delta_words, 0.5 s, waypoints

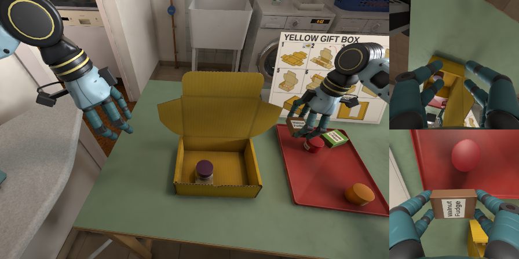R 330 404 392, -16 99 2, -9 0 -100, 65, tips 18 -41 131, 19 40 131, -19 40 131, -19 -41 131. L -170 292 287, 26 97 0, -30 8 95, 35, tips 19 26 131, 19 -25 131, -19 -25 131, -19 25 131. Base. Head 2 47. Camera 492, 0 73 68, 100 0 0

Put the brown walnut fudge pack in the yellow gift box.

R left 10 up 6 near 25 cw 10 close 15t500508500i500485499m500486499r500515499 L right 0 close 1t500500500i500500500m500500500r500501500 B500500500
